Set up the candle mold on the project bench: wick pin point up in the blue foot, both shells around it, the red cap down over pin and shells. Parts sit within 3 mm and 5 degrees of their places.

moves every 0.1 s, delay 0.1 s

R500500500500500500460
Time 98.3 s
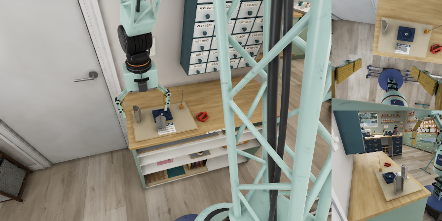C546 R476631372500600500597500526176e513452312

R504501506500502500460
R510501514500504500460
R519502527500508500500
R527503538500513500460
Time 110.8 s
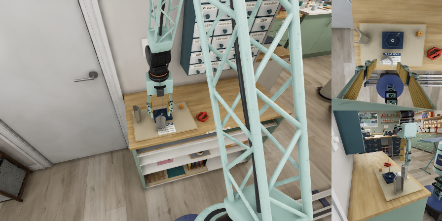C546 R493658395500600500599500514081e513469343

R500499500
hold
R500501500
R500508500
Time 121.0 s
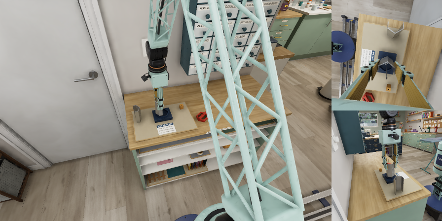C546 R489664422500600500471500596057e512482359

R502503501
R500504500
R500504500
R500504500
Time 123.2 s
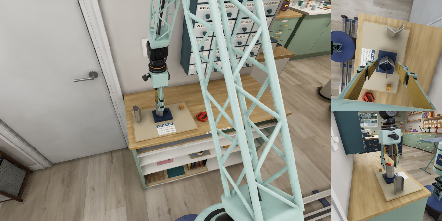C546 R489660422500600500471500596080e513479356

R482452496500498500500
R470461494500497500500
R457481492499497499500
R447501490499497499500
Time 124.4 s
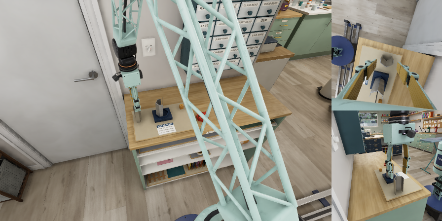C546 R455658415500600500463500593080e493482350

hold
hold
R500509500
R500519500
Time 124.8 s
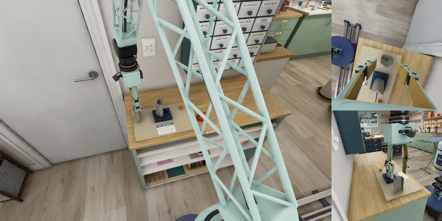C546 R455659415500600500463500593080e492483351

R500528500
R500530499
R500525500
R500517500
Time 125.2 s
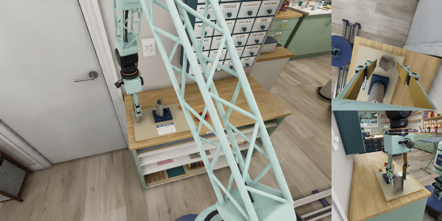C546 R455671414500600499463501593080e489490357

R500507500
hold
hold
R500500500500500500471
hold
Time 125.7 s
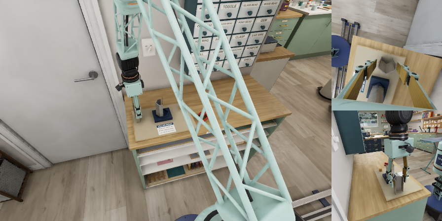C546 R455673415500600500463500593080e489491357

hold
hold
hold
hold
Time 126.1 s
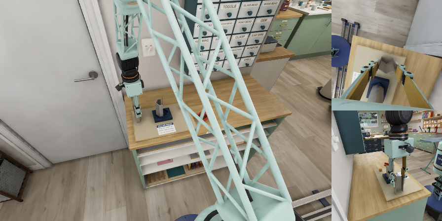C546 R455673415500600500463500593057e489491357

R500499500
R500495500
R500489500500500500490
R500481500
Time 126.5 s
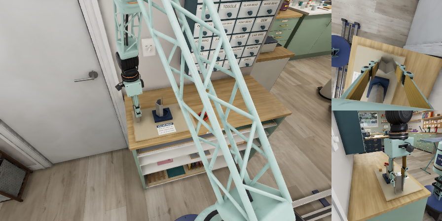C546 R455671414500600500463500593057e489489356

R500476500
R500478500
R500485500
R500492500
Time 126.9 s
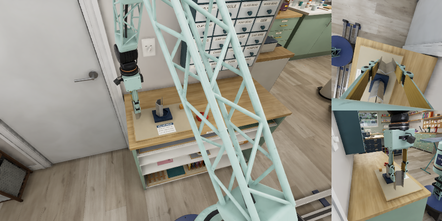C546 R455662414500600500463500593057e492484352

hold
hold
hold
R510498498
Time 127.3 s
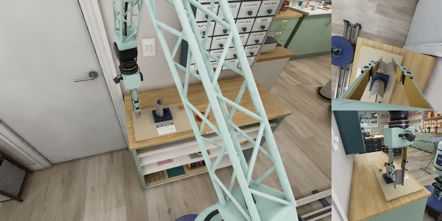C546 R455661414500600500463500593057e492484352

R521496495
R533494485500501500500
R541494474500502500500
R547494467500503499500
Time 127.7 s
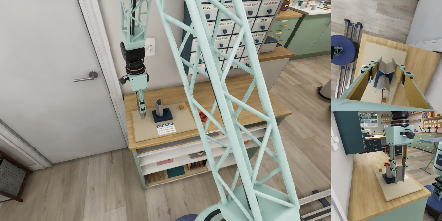C546 R468660408499600501464499593057e500477349

R550494466499503499500
R552495469498502498500
R553496475498502498500
R551497490498503498500
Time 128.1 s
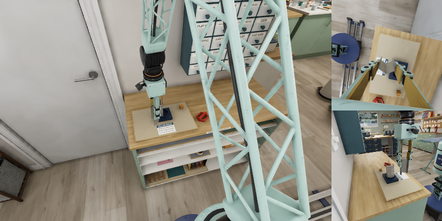C546 R491657395498600502468498595057e513469343

R546498507498503498500
R537500529498502498500
R526503545499502498500
R512506556500503498500
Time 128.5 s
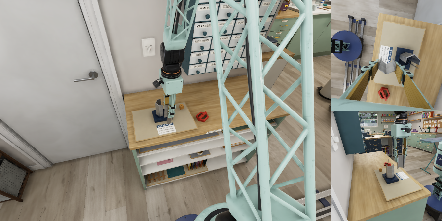C546 R507657405498600499471500596057e524471349

R500508556
R488510545502501498500
R480511529503501499500
R479509513
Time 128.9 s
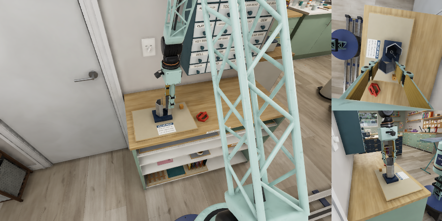C546 R504661424500600498474502597057e521480360

R483507502
R490504499
hold
hold
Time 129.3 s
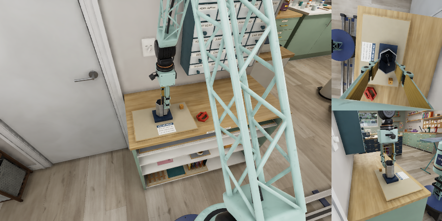C546 R499663424500600500474500597057e518481360

hold
R499500500
R498501499
R497501499
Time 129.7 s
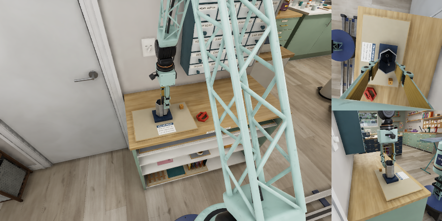C546 R499663424500600500474500597057e518481360

R498502499
R499504500
R500505500
R500504500
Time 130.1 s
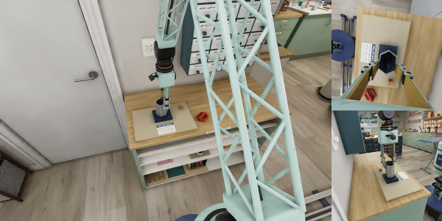C546 R498665424500600500474500597057e517482361

R500504500
R500505500
R500505500
R500504500
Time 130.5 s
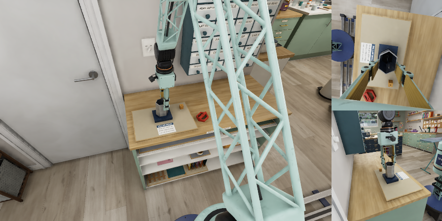C546 R498667424500600500474500597057e517484362

hold
hold
R500501499500500500517
hold
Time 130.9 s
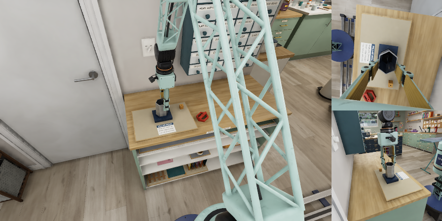C546 R498667424500600500474500597057e517484363

hold
hold
hold
R500499501
R500496501500500500525
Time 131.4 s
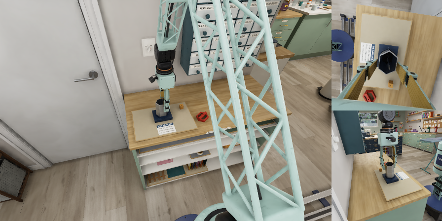C546 R498668424500600500474500597074e517484363

R500486500
R501475499500501500500
R504460499500503500500
R509450500500504500500
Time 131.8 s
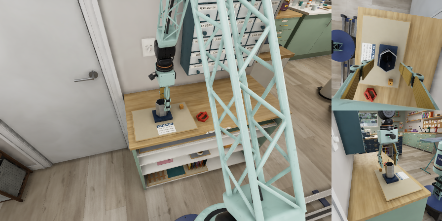C546 R498660424500600500475500597099e519477356

R519451499500506500500
R530461499499509500500
R544481499499510500500
R554500499499510500500
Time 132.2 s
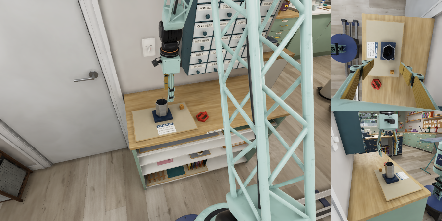C546 R508641424499600501486499599099e529468346

R557519498499510499500
R556530498499510499500
R554536498499510499500
R552539499500510498500
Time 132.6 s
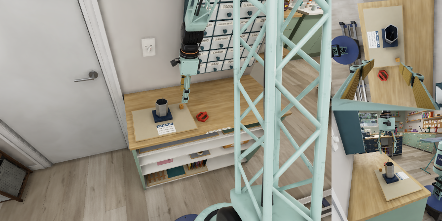C546 R533649423498600500501500600099e542472353

R549543499500509498500
R547545498500509498500
R543545498501508498500
R535541498501506498500
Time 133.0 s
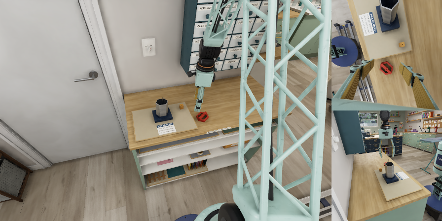C546 R553668423498600499515501599099e554482366

R523533499501503498500
R511524500501501498500
R504512499
hold
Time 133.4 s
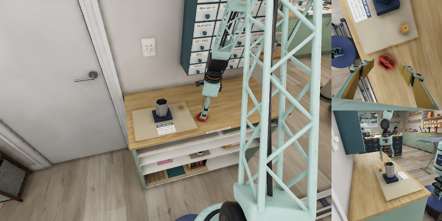C546 R562681422499600500519501598099e559489372

hold
hold
R500512500
R500522500
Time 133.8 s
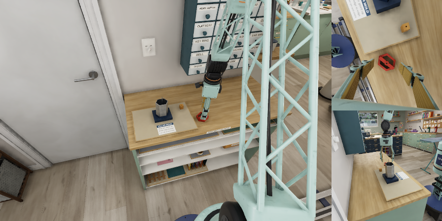C546 R562681422500600500519500598099e559490374

R500525501
R500519500
R500510500
R500504500
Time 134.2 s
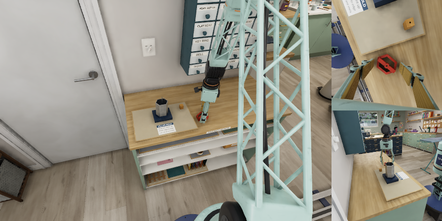C546 R562691422500600500519500598099e559497379

hold
R500499500500501500471
hold
hold
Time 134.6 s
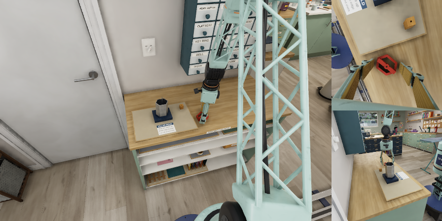C546 R562691422500600500520500598099e559497379

hold
hold
hold
hold
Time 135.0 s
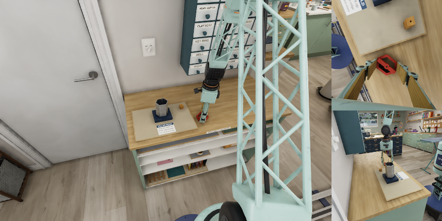C546 R562691422500600500520500598076e559497379

R500495500
R500489500500500500490
R500481500
R500478500
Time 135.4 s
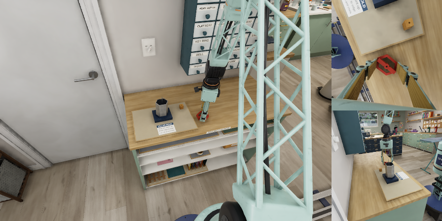C546 R562686422500600500520500598076e559493376

R500479499
R500484500
R500493500
R500498500
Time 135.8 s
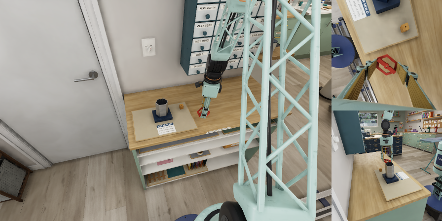C546 R562679422500600500520500598076e558488371

hold
hold
R496492500500501500500
R489483500500503500500
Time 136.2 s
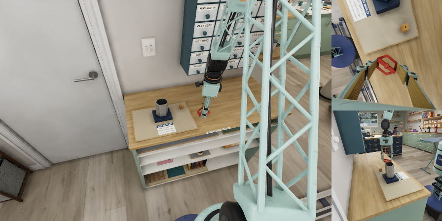C546 R561678422500600500520500598076e558487370

R476474500500506500500
R465472501500508500500
R456470501499510500500
R452470502499512500500
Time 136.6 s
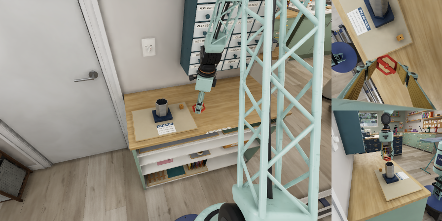C546 R547666422501600501532499595076e548479363

R449471501499512501500
R448471501500512502500
R448473501500512502500
R448475502499512502500
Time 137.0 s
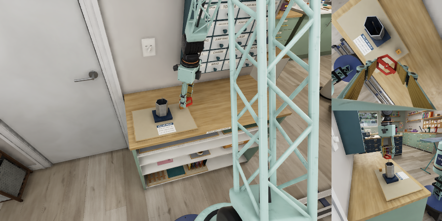C546 R525653423502600501549499587076e534473354

R447476502499512502500
R447477502500512502500
R451482501500511502500
R457489501500509502500
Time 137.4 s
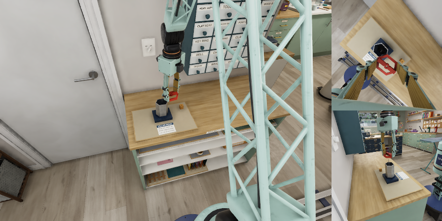C546 R503644423502600501564499577076e523470348

R470499501499506502500
R482508501
R493515501500501502500
R498515501
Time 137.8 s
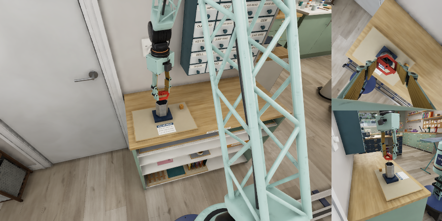C546 R494646423501600499569500573076e518473349

R500509500
hold
hold
hold
